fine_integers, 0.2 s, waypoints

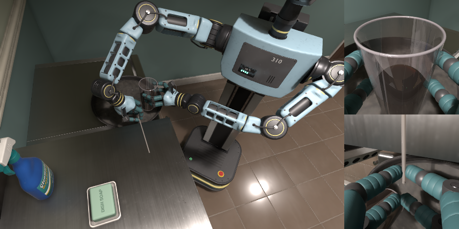R 406 -388 71, -37 37 -85, 60 -60 -53, 0, tips 19 -5 131, 19 10 131, -19 5 131, -19 -7 131. L 294 -391 115, 2 -98 -20, -100 -2 0, 71, tips 19 41 131, 19 -45 131, -19 -41 131, -19 38 131. Camera 850 -74 785, -58 -21 -79, -45 89 10
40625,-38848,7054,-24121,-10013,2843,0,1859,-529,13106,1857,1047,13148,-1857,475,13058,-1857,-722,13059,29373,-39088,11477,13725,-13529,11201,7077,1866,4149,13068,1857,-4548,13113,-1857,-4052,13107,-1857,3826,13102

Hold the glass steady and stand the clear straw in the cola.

40575,-38678,10964,-24072,-9705,2987,31,1859,70,12857,1857,104,12799,-1857,-269,12689,-1857,-44,12752,29431,-38991,11270,13782,-13561,11171,5617,1857,2252,12821,1857,-1400,12713,-1857,-915,12418,-1857,806,12422
